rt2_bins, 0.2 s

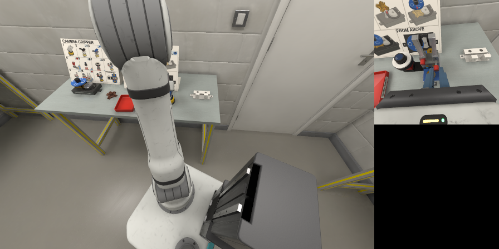R 367 -439 154, 28 -69 -67, -92 -38 1, 11. Base. Head -62 52. Camera -41 84 632, 29 -55 -79, -88 -47 0

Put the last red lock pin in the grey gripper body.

0 129 128 127 125 126 128 255 128 128 128 128 128
